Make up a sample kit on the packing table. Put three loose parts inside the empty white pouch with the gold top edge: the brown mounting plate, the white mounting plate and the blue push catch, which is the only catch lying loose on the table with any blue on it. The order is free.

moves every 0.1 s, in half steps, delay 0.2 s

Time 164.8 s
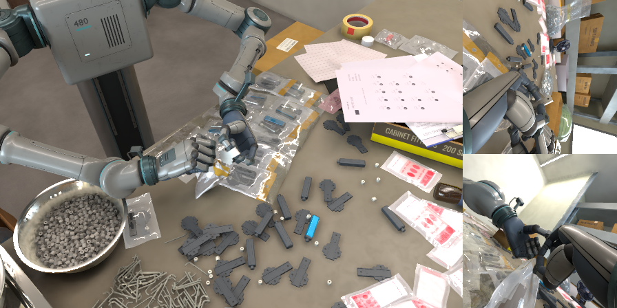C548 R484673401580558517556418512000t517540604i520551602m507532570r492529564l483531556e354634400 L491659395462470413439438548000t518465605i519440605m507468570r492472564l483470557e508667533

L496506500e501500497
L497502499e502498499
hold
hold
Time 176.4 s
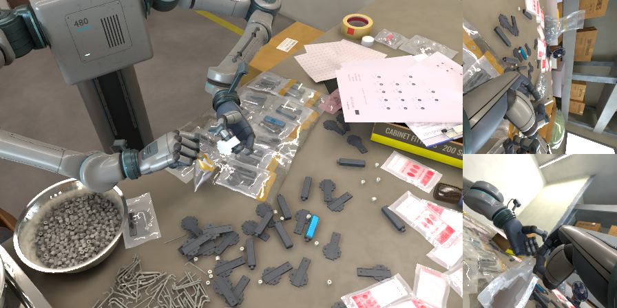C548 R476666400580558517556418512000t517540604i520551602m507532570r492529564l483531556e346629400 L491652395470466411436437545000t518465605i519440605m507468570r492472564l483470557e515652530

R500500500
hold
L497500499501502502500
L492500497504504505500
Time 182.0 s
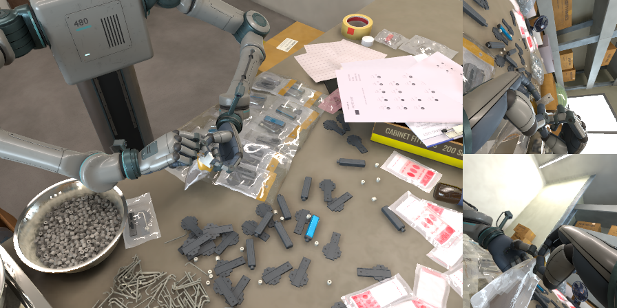C548 R476666400580558517556418512000t517540604i520551602m507532570r492529564l483531556e346629400 L479664395434469431442463572000t518465605i519440605m507468570r492472564l483470556e506669531

L501502497502518495500
hold
hold
hold
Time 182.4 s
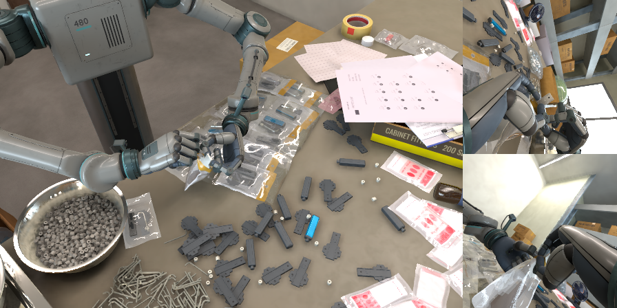C548 R476666400580558517556418512000t517540604i520550602m507532570r492529564l483531556e346629400 L478664395426472439449464578000t518465605i519440605m507468570r492472564l483470556e507669530

Lt500496497l500500501
Lt500498499i501504498m500500503r499500502l500500502
Lt500502499i500498499m500499507r499498509l500499509
Lt499505499i499494500m500499512r499499509l500500510
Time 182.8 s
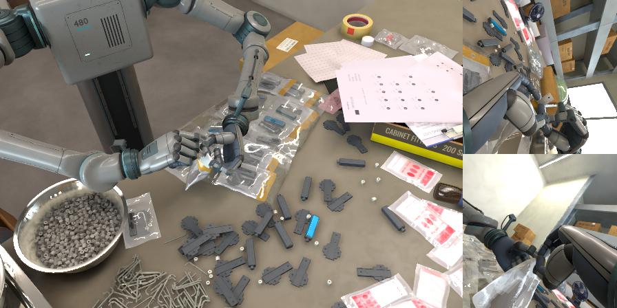C548 R476666400580558517556418512000t517540604i520550602m507532570r492529564l483531556e346629400 L478664395426472439449464578000t518465605i519440605m507468570r492472564l483470557e507669530

Lt499506500i499493501m499497513l500498510
Lr500499503
Lt500501500m499497505r500499503l500498505
Lr500499503l500499502
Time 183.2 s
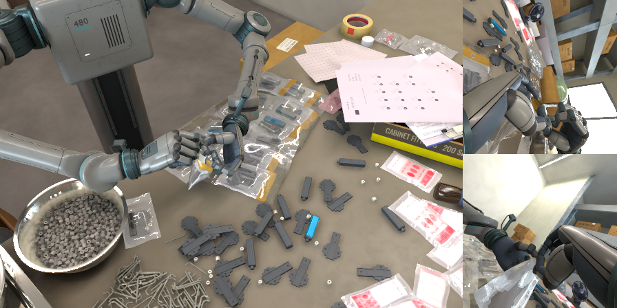C548 R476666400580558517556418512000t517540604i520550602m507532570r492529564l483531556e346629400 L478664395426472439449464578006t517471604i518435605m506466584r491470574l482469567e507669530

Lm500499501r500499503l500499502
hold
Ll501500501
hold
hold
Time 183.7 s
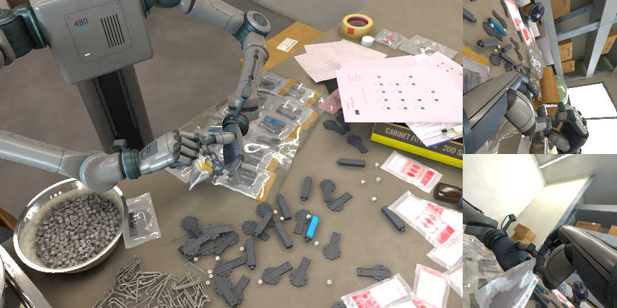C548 R476666400580558517556418512000t517540604i520550602m507532570r492529564l483531556e346629400 L478664395426472439449464578008t517471604i518433605m506464586r492469578l481467570e507669530

hold
hold
hold
L502496499t500501500i500499500
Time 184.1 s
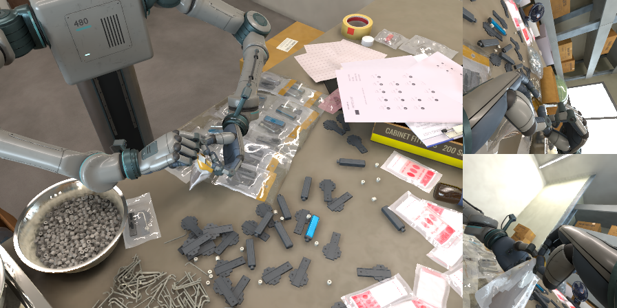C548 R476666400580558517556418512000t517540604i520550602m507532570r492529564l483531556e346629400 L478664395426472439449464578008t517471604i518433605m506464586r492468578l482468570e507669530

L503490501
L506480504
L511472506
L524466509502500499500
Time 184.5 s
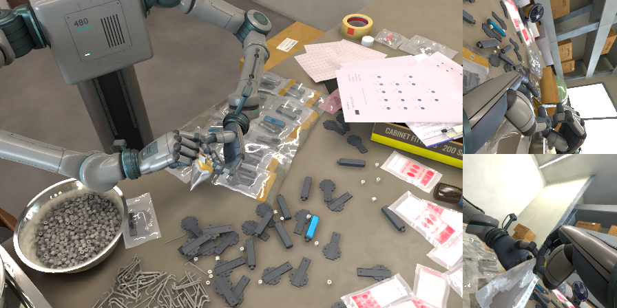C548 R476666400580558517556418512000t517540604i520550602m507532570r492529564l483531556e346629400 L479663395426472439449464578009t517472604i518432605m506464587r492468578l482468570e507668530

L535462510504500494500
R503506501 L545464512511500486500
R507512501 L552468512518500481500
R510514502 L553478505520498477500
